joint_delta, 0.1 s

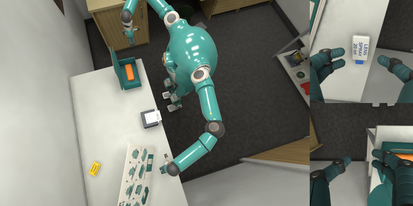R joints 82 94 -57 129 104 -90 -35, 350 -304 165, 3 -1 -100, -1 100 -1, 39, tips 0 -28 145, 12 27 147, -12 27 147. L joints 76 99 -86 68 109 -73 -14, 393 671 76, 1 5 -100, -100 -5 -1, 57, tips 0 38 136, 12 -37 138, -12 -37 137. Torso joints 470. Base. Camera 436 527 1145, -9 -28 -96, -94 34 -1

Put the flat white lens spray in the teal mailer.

R500501500500500500500501t500500500i500500500m500500500 L468474494462515526480500t500500500i500500500m500500500 B500500500
